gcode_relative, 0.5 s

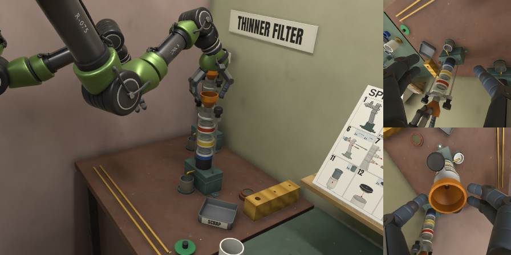R 621 -27 332, -1 6 -100, -97 26 2, 64, tips 0 -41 140, 12 40 141, -12 40 141. L 444 100 289, 23 -40 -89, 47 84 -26, 90, tips 0 54 146, 12 -53 147, -12 -53 147. Base. Camera -16 -846 695, 52 74 -42, 83 -55 5

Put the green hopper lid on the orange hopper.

T1 G91 G1 X-0.2 Y0.6 Z16.1 A0.0 B0.0 C0.0 S63.2
T2 G91 G1 X0.0 Y0.0 Z0.0 A0.0 B0.0 C0.0 S89.7
